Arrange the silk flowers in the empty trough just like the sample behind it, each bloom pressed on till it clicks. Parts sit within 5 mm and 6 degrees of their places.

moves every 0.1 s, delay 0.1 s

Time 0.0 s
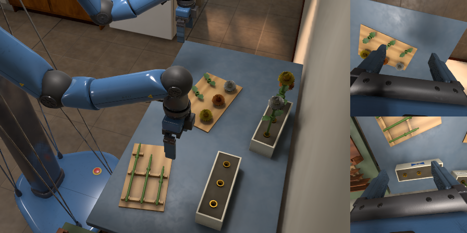C548 R502693401500600500533500594094e424650412 L511699541500600500533500594094e436665528

hold
B502500496
B507499485
B513498471
B520497459
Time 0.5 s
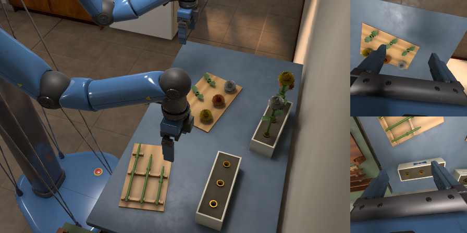C548 R500692397500600500536500593094e424650410 L514699536500600500536500593094e438665526

B525496449
B528495442
B528494439
B528494440
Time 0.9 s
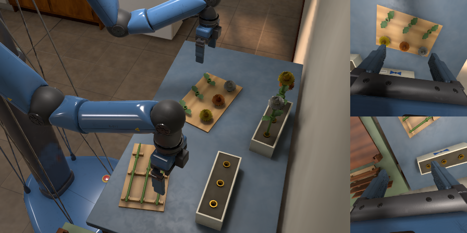C548 R496693369500600500551500586094e422650397 L532700505500600500551500586094e453665509

B525495445
B522496452
B517497462
B511498475
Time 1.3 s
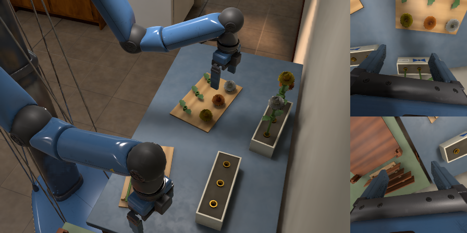C548 R486693343500600500564500577094e417650382 L543699471500600500564500577094e467665487

B504500490
R499498503
hold
hold
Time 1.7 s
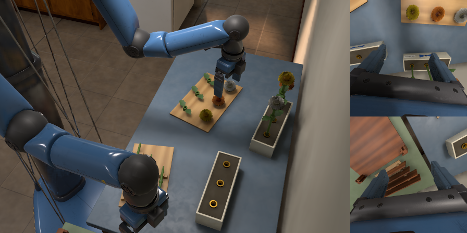C548 R484693339500600500566500575094e416650378 L545700465500600500566500575094e470665481

hold
hold
hold
hold
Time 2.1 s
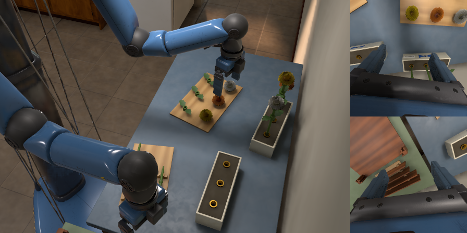C548 R483693339500600500566500575094e416650379 L544699466500600500566500575094e470665482

hold
L499499502
R498499501 L499500501
R493502501500501500500 L494504495498503499500
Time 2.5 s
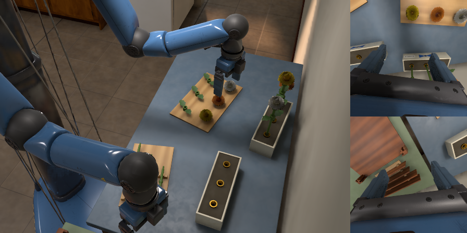C548 R483693339500600500566500575094e416650378 L544699466500600500566500575094e470665481

R485506502500502499500 L488509488497506499460
R472511503499503499500 L479516480495511498460
R460515505499505498500 L473521475492514497460
R451517508499506498500 L474519478493513497500
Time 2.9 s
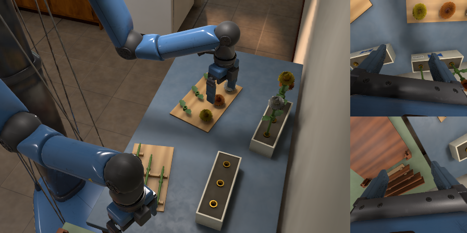C548 R475696340501600499569500573094e410655381 L538705459502600494575503566094e464667482

R447517510498506498500 L481512485495509498460
R447516510498506498500 L491506492497505499460
R448516510499506499500 L498503497498502500468
R450515509500505500500 L501501500
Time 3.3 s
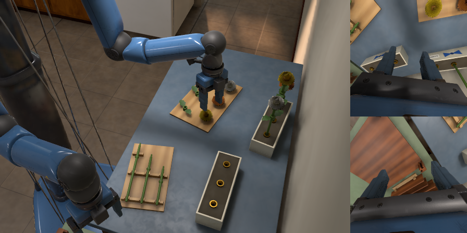C548 R448705345505600496576499565094e384669393 L531710453503599487583505556054e455670483

R454512508500504500500
R465509507499504500500
R476506505
R488502502500501500500
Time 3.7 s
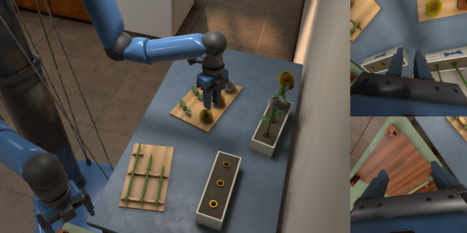C548 R434709348505600495579499561094e373671400 L531710453503599486582505556026e455670483

R497500500
hold
hold
hold
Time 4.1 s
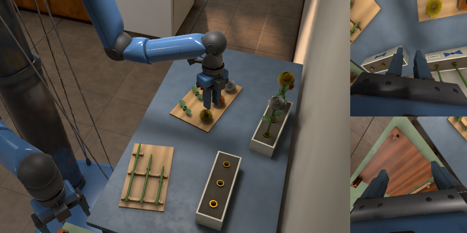C548 R432709348505600496580498560094e371672402 L531710453503599486582505556026e455670483

hold
L499499500
hold
hold
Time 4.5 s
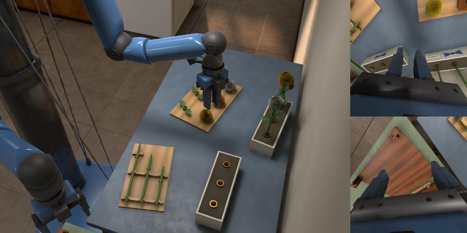C548 R432709348505600496580499560094e371672402 L531710453503599486582505556026e455670483

R500500500
hold
hold
L493504494499503499500
L486510487497507498500
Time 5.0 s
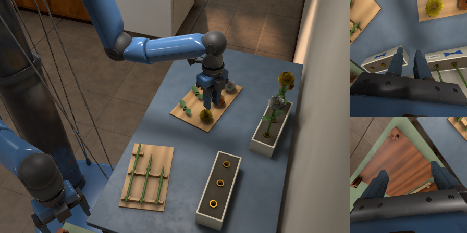C548 R432709348505600496580499560094e371672402 L531710453503599486583505556026e454670483

L476518479493512498500
L467524471491516497500
L461528466490519496500
L459529465489520496500
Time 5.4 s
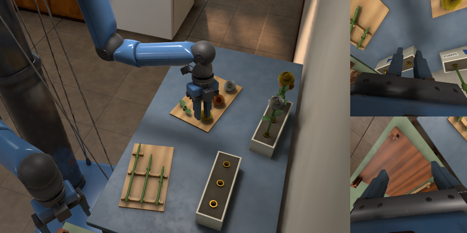C548 R432709348505600496580499560094e371672402 L522717444503597477591507541026e445672485

L459530464488520496500
L459530464488521496500
L460530465489520496500
L463529468490518496500
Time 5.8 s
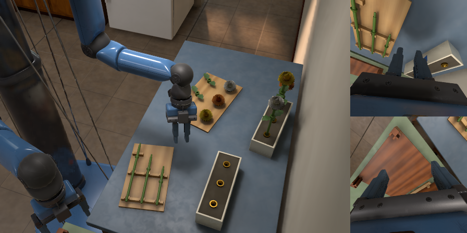C548 R432709348505600496580499560094e371672402 L501732427498591459600504506026e432672491

L471529475492514497500
L481527484494509498500
L490521492497505499500
L497514497
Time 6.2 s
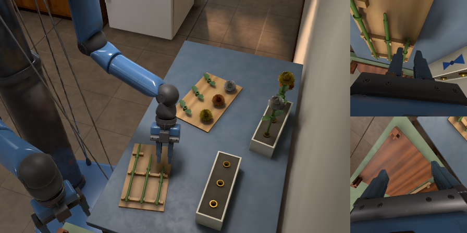C548 R432709348505600496580499560094e371672402 L490745417494587451599500487026e432672492

L500507500
hold
hold
hold
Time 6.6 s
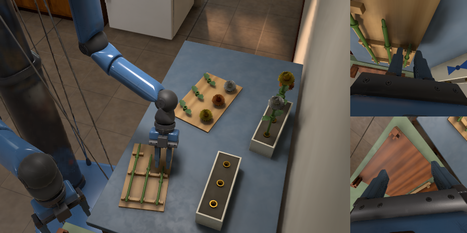C548 R432709348505600496580499560094e371672402 L490747417493587451599500487026e432672491

L500506500
L500513500
L500515499
L501513499
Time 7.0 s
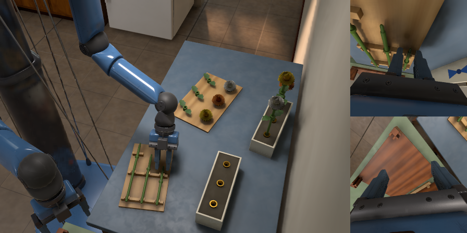C548 R432709348505600496580499560094e371672402 L490751417493587451599500487026e433672491

L500508500
hold
hold
hold
